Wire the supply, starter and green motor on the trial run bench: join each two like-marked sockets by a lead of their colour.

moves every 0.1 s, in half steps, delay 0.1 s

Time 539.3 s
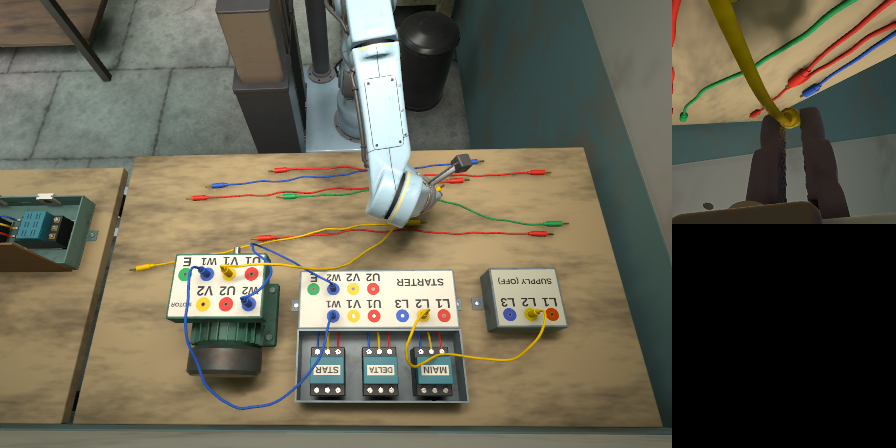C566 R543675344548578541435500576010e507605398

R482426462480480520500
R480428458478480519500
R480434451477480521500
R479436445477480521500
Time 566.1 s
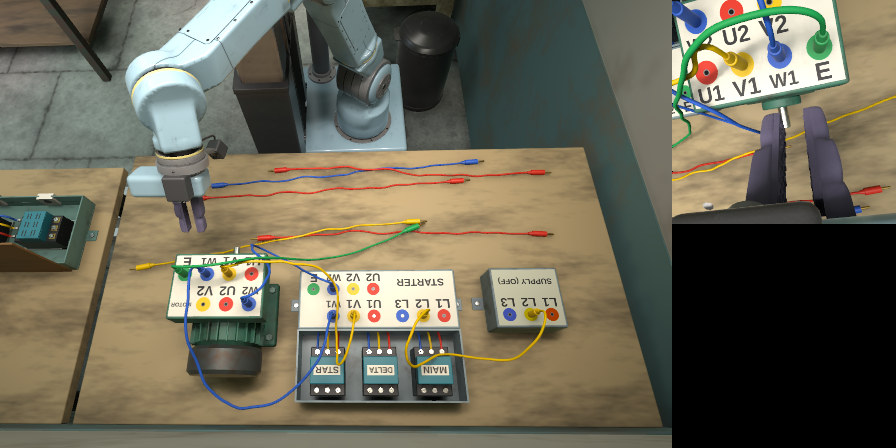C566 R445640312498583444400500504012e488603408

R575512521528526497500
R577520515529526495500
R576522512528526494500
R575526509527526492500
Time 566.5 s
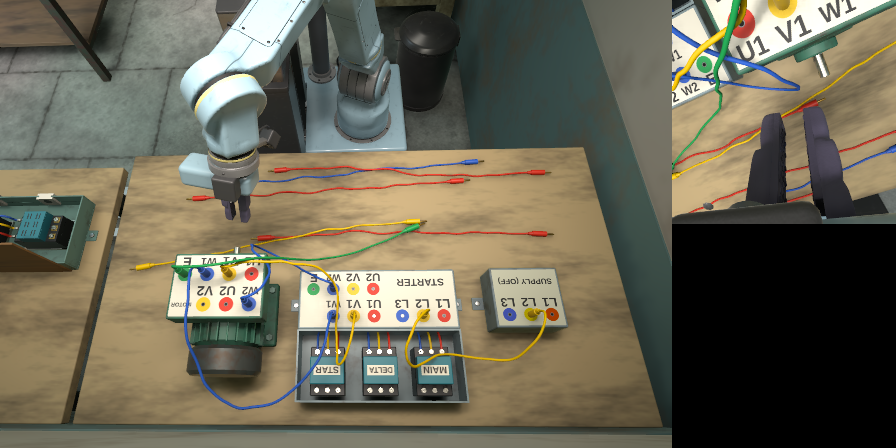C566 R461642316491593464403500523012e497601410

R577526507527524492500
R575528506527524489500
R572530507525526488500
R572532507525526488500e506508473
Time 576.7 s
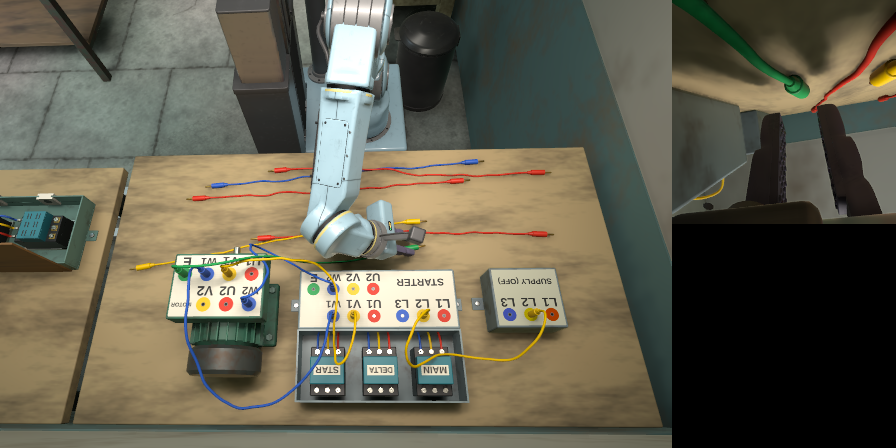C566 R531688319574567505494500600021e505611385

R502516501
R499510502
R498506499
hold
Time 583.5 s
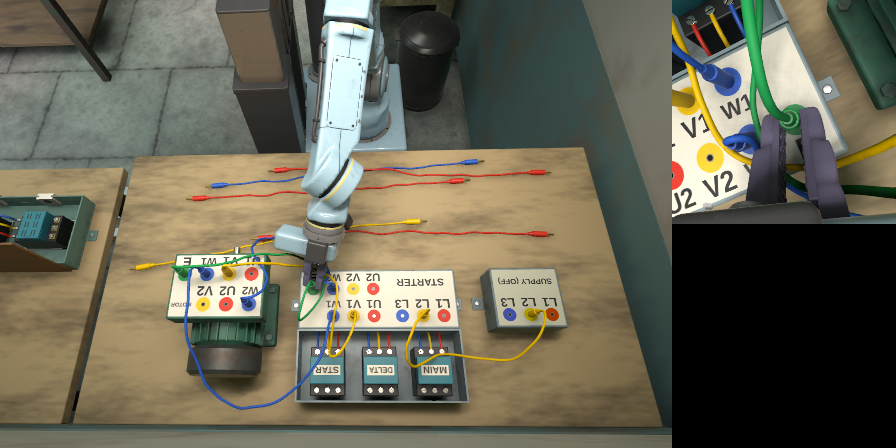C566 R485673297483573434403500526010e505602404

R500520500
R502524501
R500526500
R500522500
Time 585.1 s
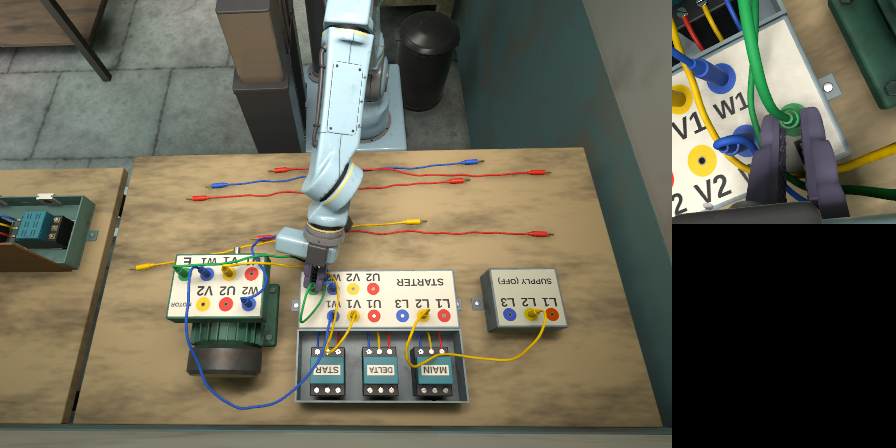C566 R485676297483574435403500525010e505603403

hold
hold
hold
R500498500
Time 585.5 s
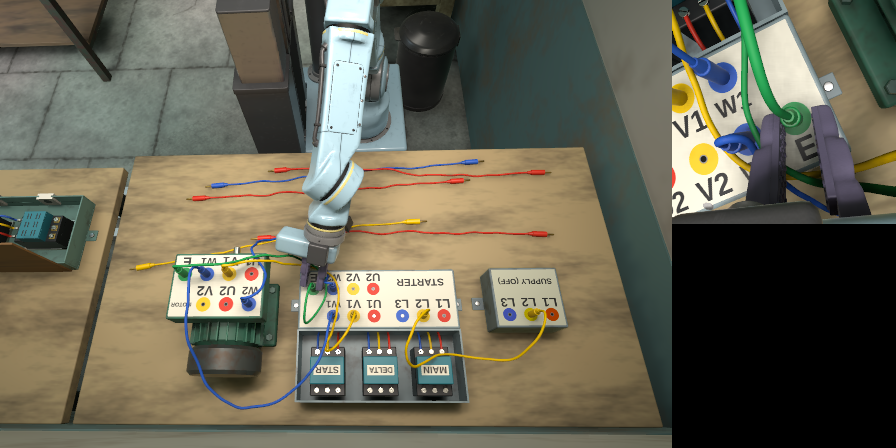C566 R485676297483574435403500525017e505602403

R502494504
R505484511
R508474517500498500500
R508458527503494499500
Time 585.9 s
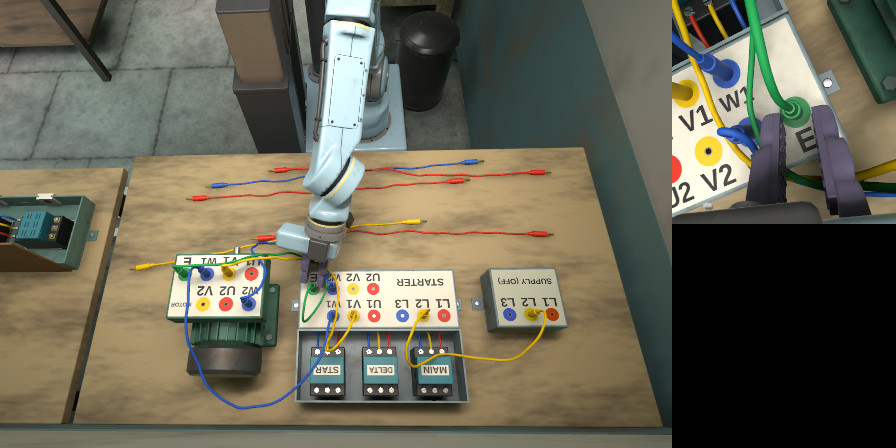C566 R486673299483574435403500525017e505602405

R506442535507492497500
R503430543512486496500
R503424547518478498500
R498422551520472499500
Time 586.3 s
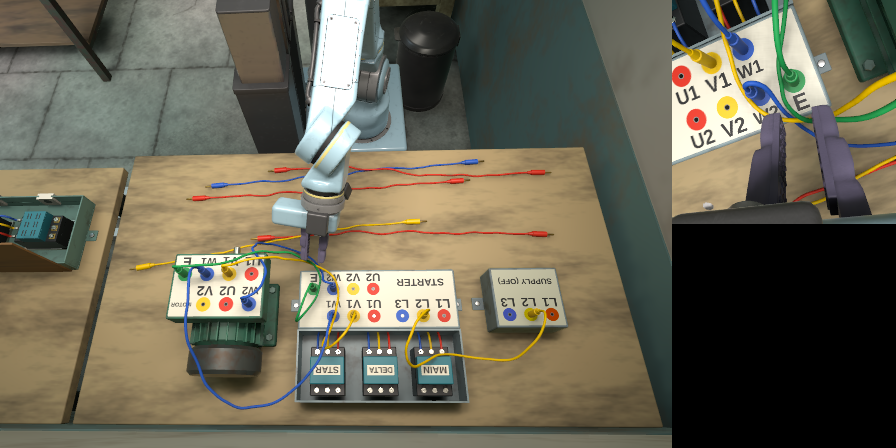C566 R487660307490578439401500517017e504599415

R495422552523470498500
R488424554523470498500
R483426556523470501500
R475430560525470502500
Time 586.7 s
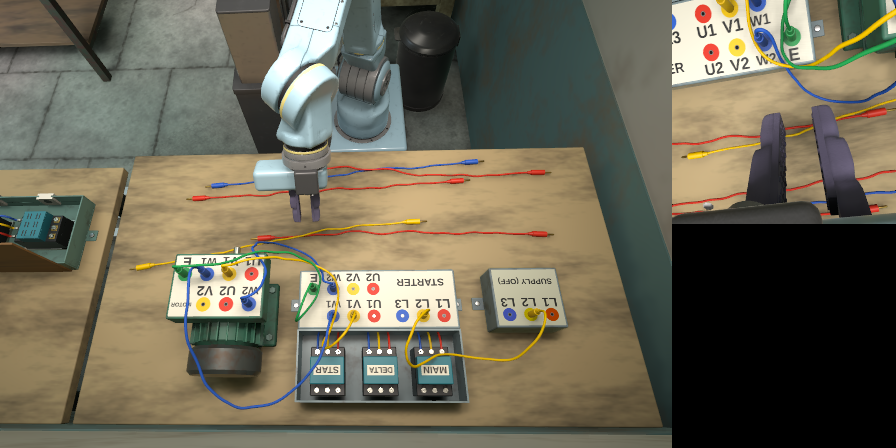C566 R486643319503587451400500494017e504597422

R469436561525470502500
R458446561524470504500
R448454564524470507500
R438466562523470508500
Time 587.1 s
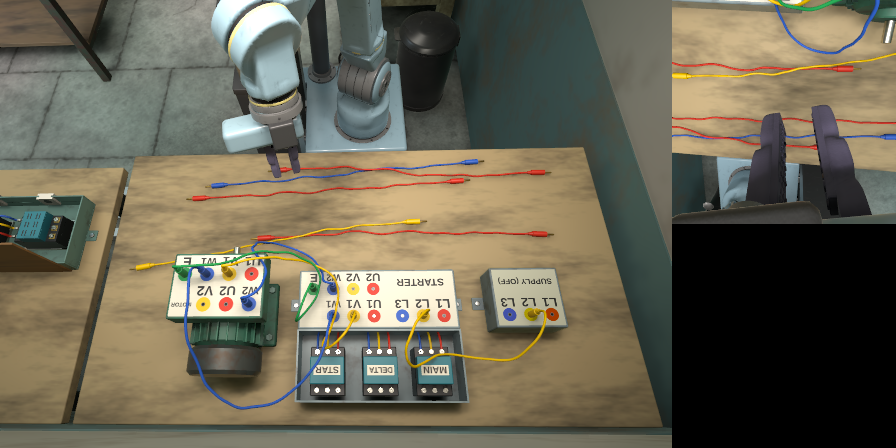C566 R478629332509594469404500471017e503597423

R432478560522470510500
R423490555522472510500e467508485
R417498550522470510500
R410504542521470512500
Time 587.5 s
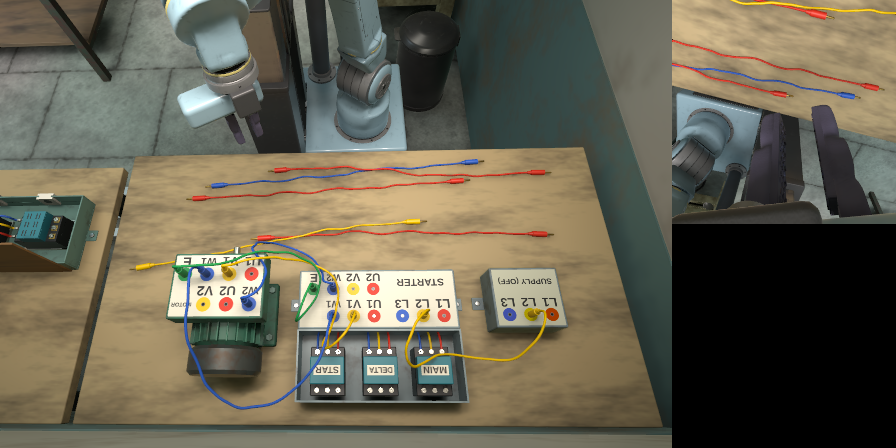C566 R463625345508599486413500451017e498598421

R411508530520470513500
R408512516519470515500
R406514505518470517500
R408518490518470517500
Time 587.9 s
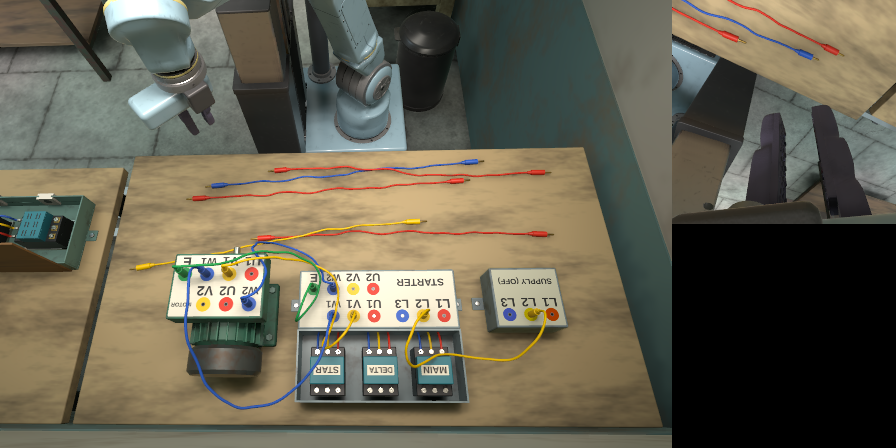C566 R443626350499600501427500432017e489601414

R413520476517470518500
R418526465515470517500
R424530459514470519500
R430542454513470520500
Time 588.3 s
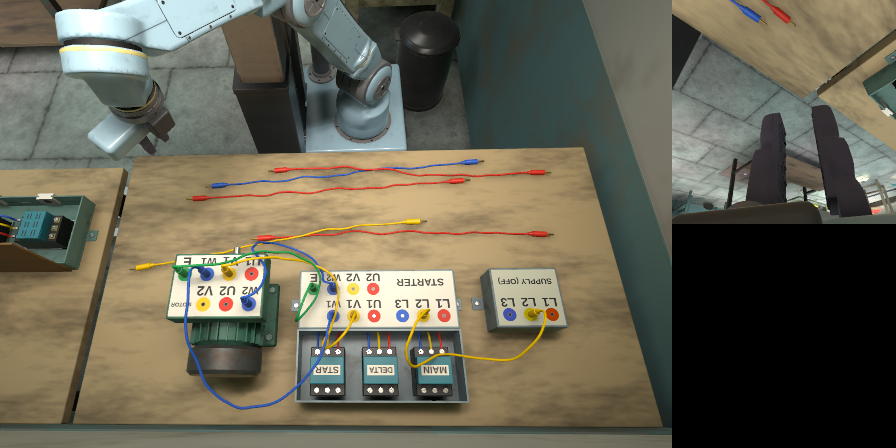C566 R424631345485598511444500417017e478608402

R441552454510470521500
R449562454509468523500
R458570455507468522500
R467576459506470520500
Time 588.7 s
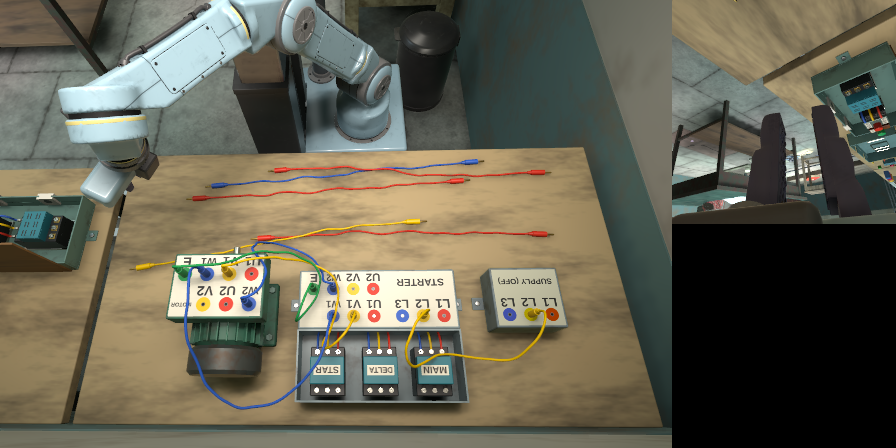C566 R411643335466593513465500406017e473614394

R474580464505470522500
R483584465503470524500
R486586467502470523500
R491580470500470522500
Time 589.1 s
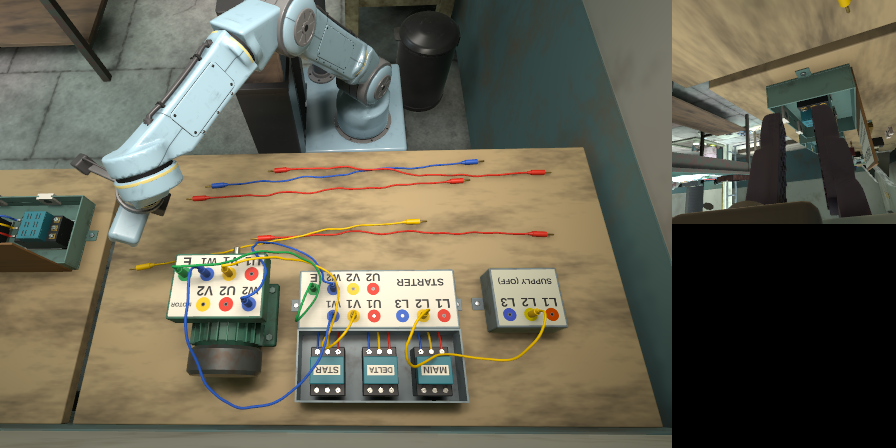C566 R406661327449586508486501401017e473615393

R495574475499468523500
R500562478497468522500
R502550482497470522500
R502540487497472519500
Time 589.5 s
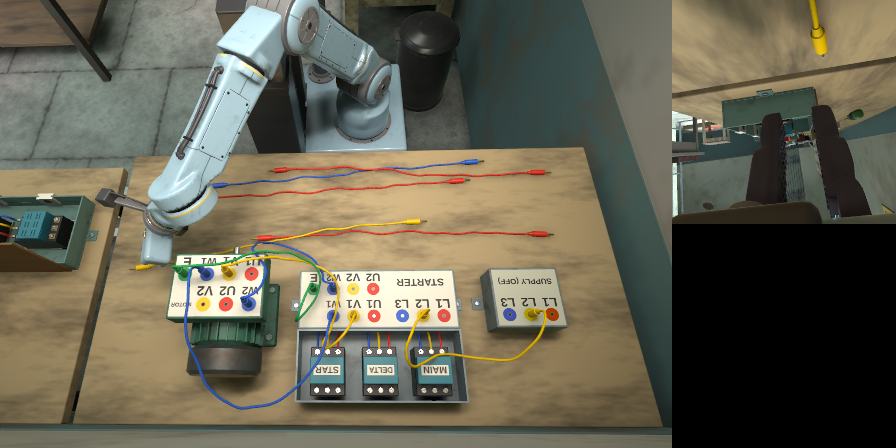C566 R404676322435576494510500400017e475614393

R501530491496476517500
R501518496497484512500
R503512495498490506500
hold
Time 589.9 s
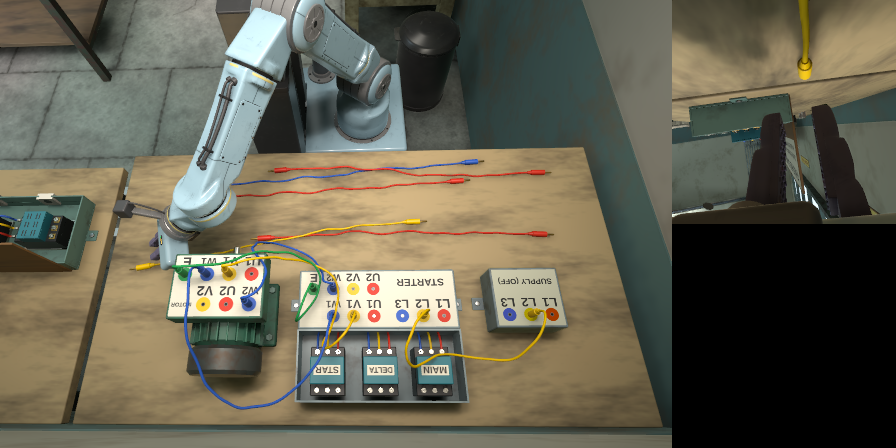C566 R404682320429568482525501403017e477613393

hold
hold
R497498501499500502504
R494496498499498502500
R487496494500496500500
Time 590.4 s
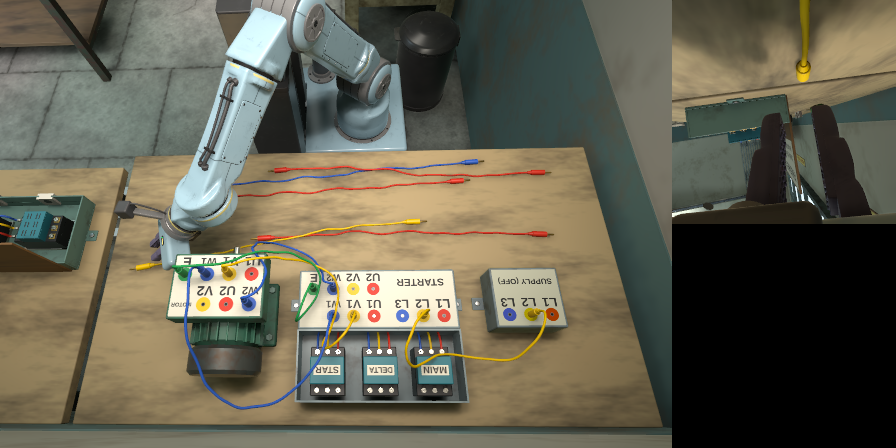C566 R404682320428567481526500403019e477613393

R481496492500494500500
R479500491500494500500
R481502492500494500500
R484504495500496500500
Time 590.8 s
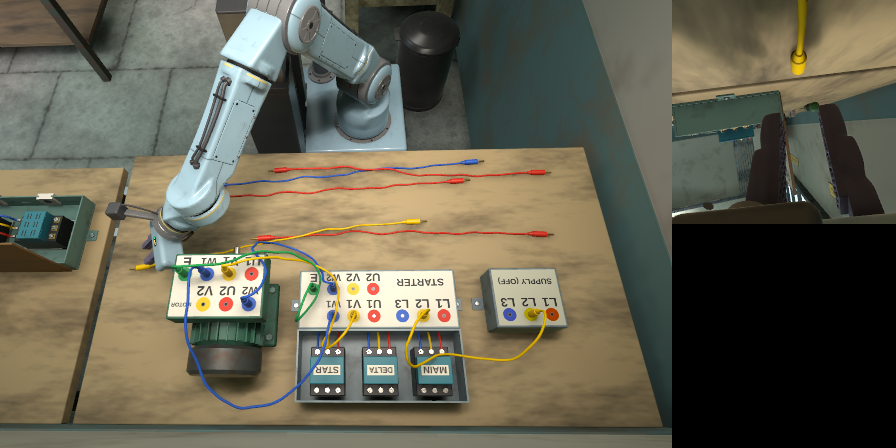C566 R400682318429567478530500405021e475614393

R492504497
hold
R500500500
hold
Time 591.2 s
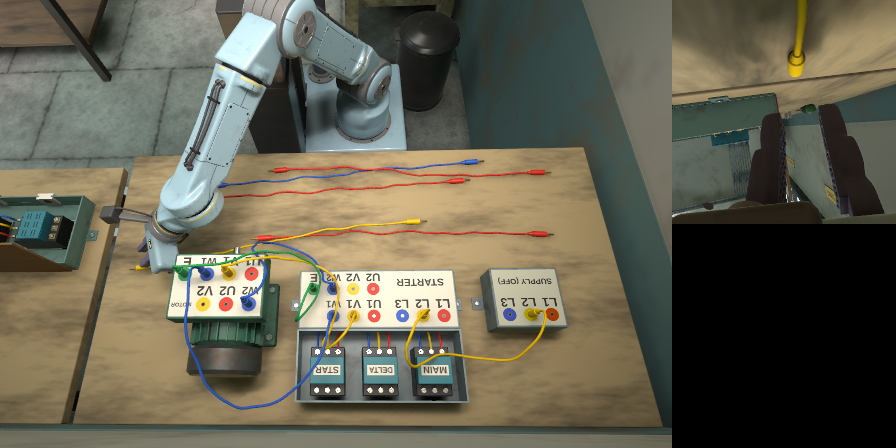C566 R398682317429567477531500405021e473615393

hold
R495508497
R490518493
R483528489
R483532489
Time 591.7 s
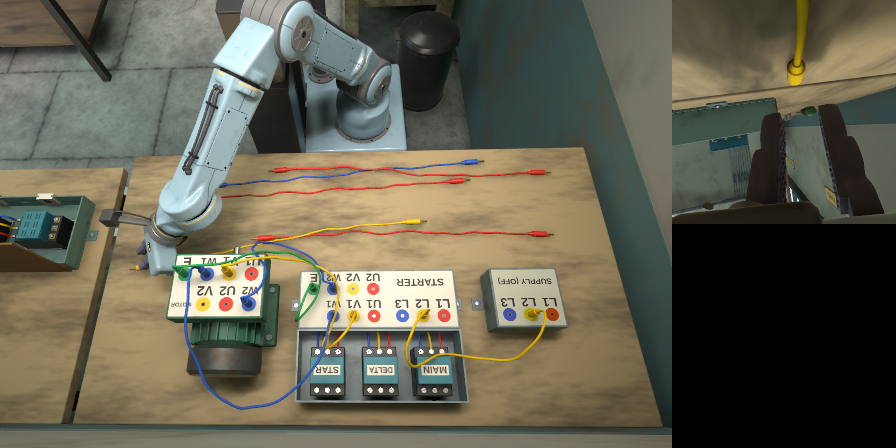C566 R397685316429567477531500405021e472616392

R488530492
R495524497
R498516499
R500512500
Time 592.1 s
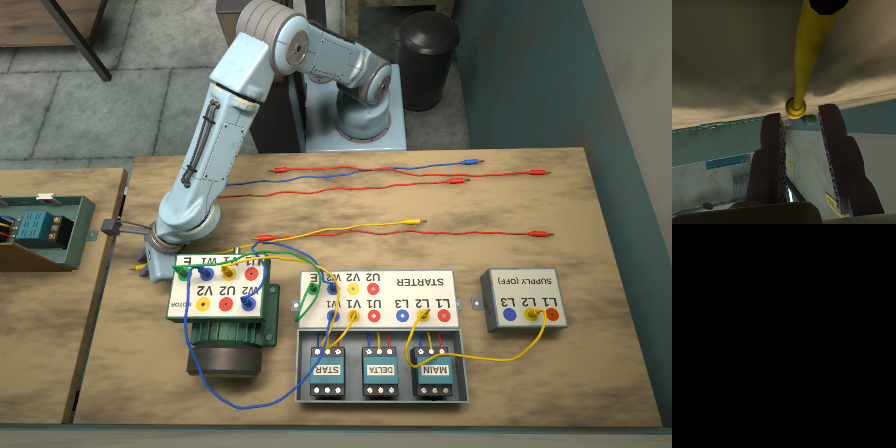C566 R395691315429567477531500405021e470620388

R500506500
hold
hold
R500500500500500500479
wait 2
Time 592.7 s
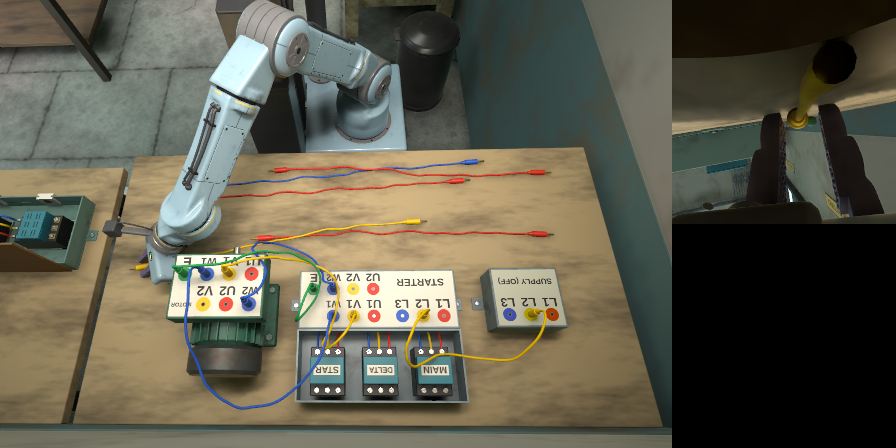C566 R395692315429567477531500405021e470620387

hold
hold
hold
hold
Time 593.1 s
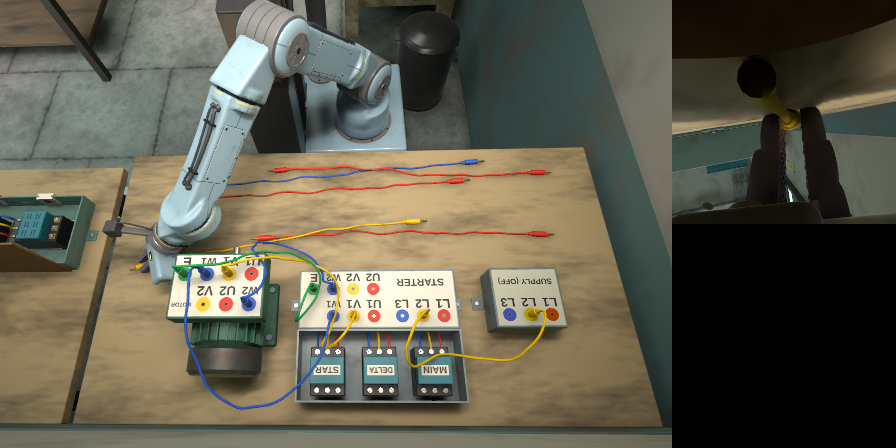C566 R395692315429567477531500405010e470620387

hold
R501496503499502497500
R504490508501506496500
R506480516503512492500
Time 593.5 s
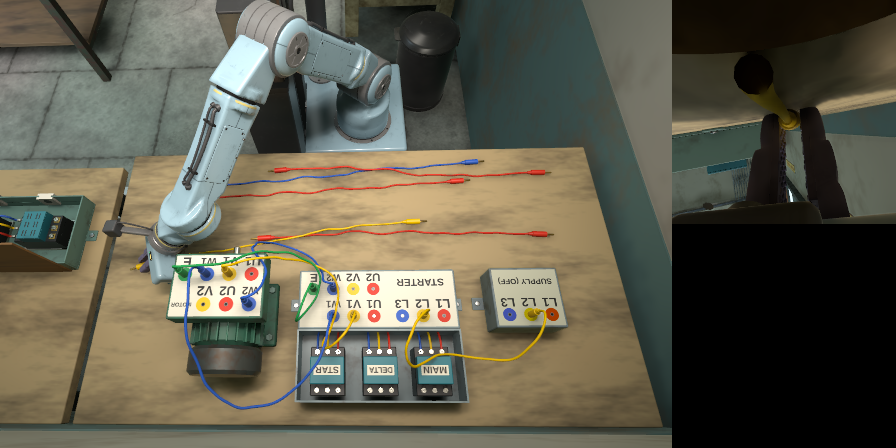C566 R395692315430567477531500405010e470620388

R507472522503518488500
R511464527504524483500e509490508
R516460527504528479500e515490503
R520458528503528478500
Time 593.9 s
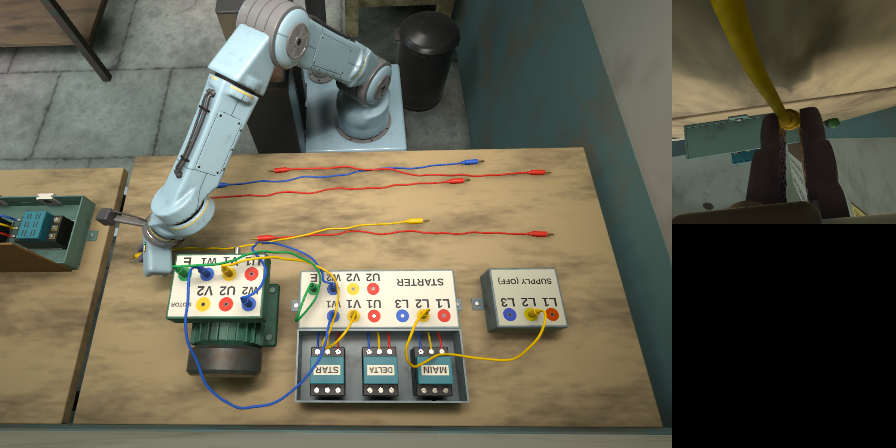C566 R396686320434574488518500402010e471618390

R520454528501528477500
R523450527500530478500
R524452525500530478500
R526452522498528477500
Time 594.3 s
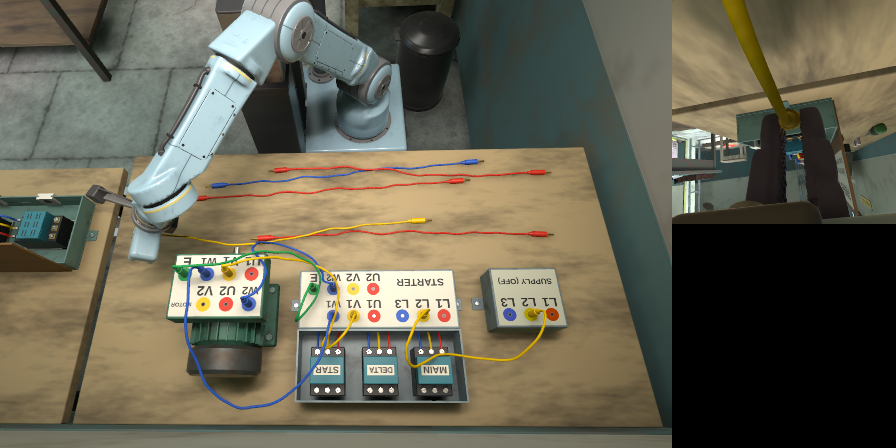C566 R401676325446584501496499400010e473616391

R526452519497528479500
R527452518495530478500
R529452514495530478500
R530452513494530480500
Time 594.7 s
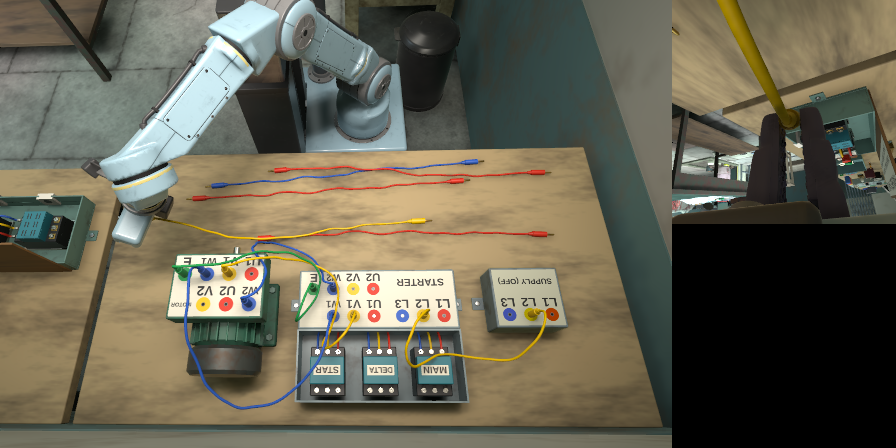C566 R407665330462592509475499403010e473615392

R532452509492530480500
R533452505492528480500
R533452500492528480500
R534456491489528481500
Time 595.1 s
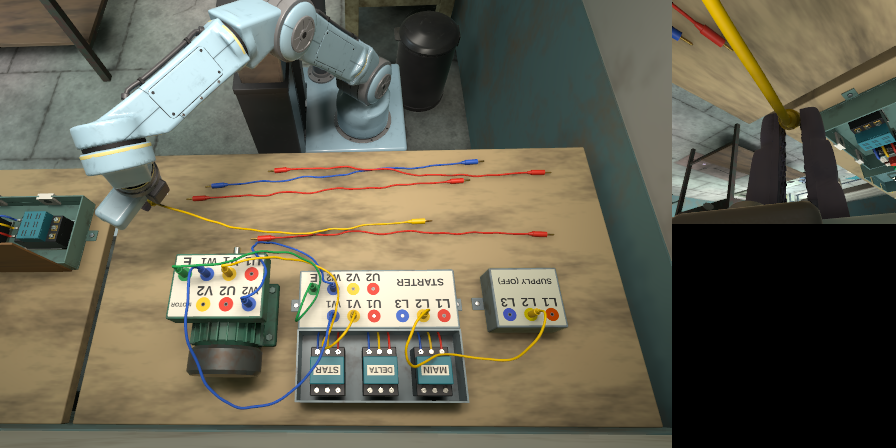C566 R414654332479597510454500411010e473616391

R537456488486530481500
R538458482488530482500
R536460478487528484500
R536464471484528485500
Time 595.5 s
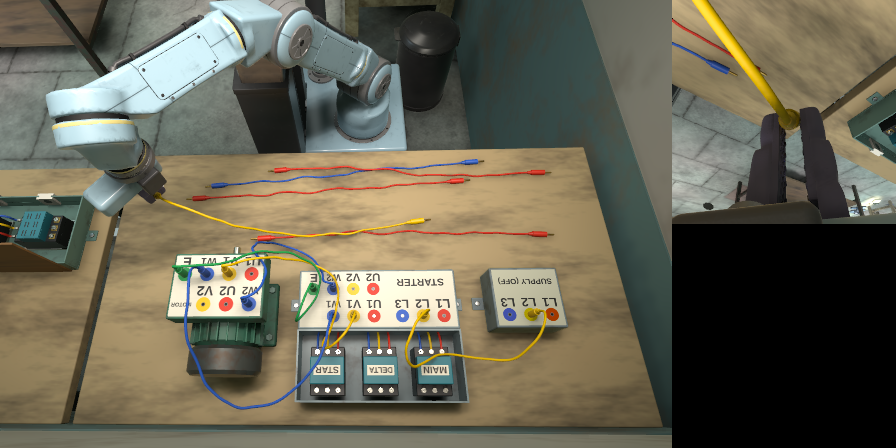C566 R422644329495600504435500424010e472618389

R536464471484528485500
R538466465484530485500
R534468463483530486500
R534472460482528488500
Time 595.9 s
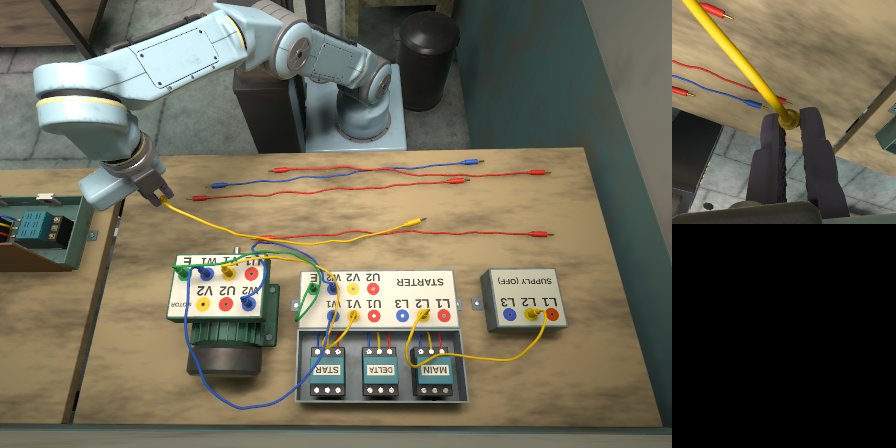C566 R430636323506599492420500440010e471620386

R535472458479528488500
R534474455478528490500
R532474454479530491500
R532478452478530493500
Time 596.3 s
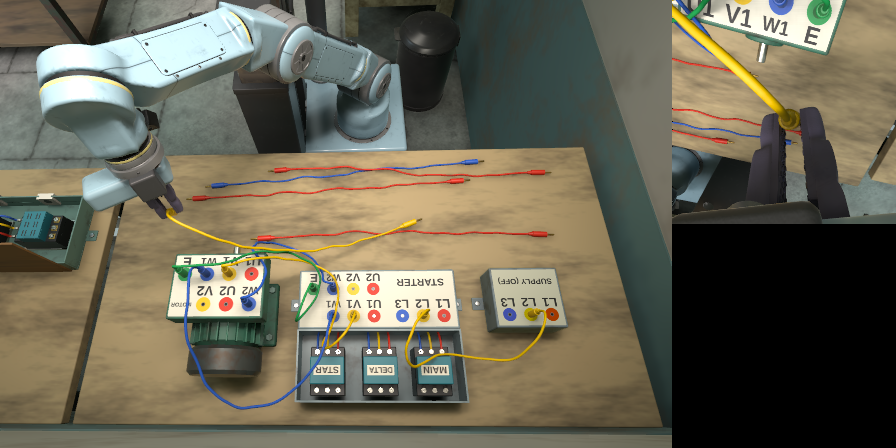C566 R438630314511596475409500458010e473620385

R532480452478528493500
R532482452477528495500
R529488449478528497500
R527496448478530497500
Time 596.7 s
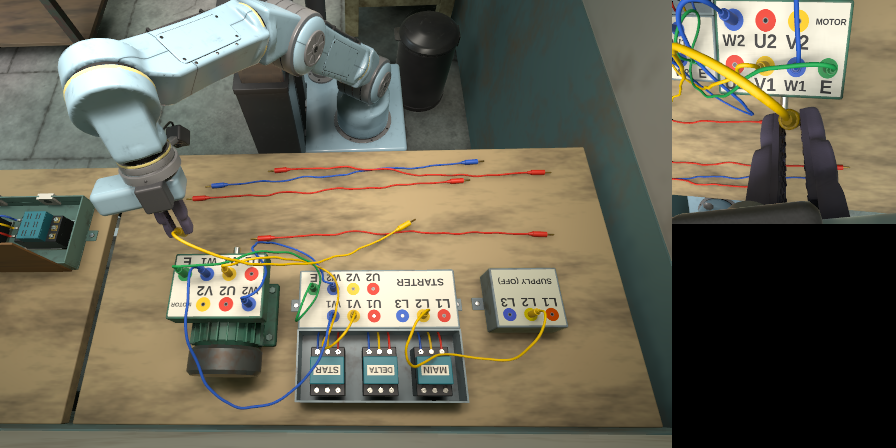C566 R445625303509591458402500479010e478617386

R520508448478530497500
R514524449477528499500
R505540456477528502500e525480524
R495554463482524502500e516484520
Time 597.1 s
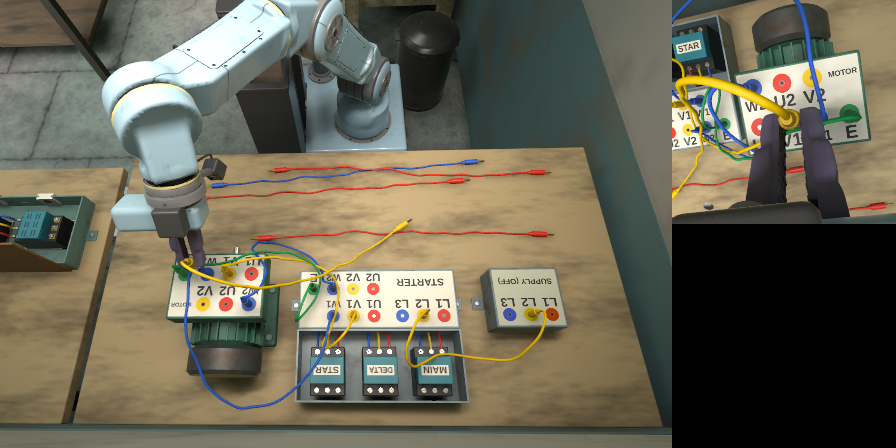C566 R450627292500582443400500501010e485613389

R486560474486518503500e509490511
R482558483490512501500e504496505
R481552492494506501500
R482538498
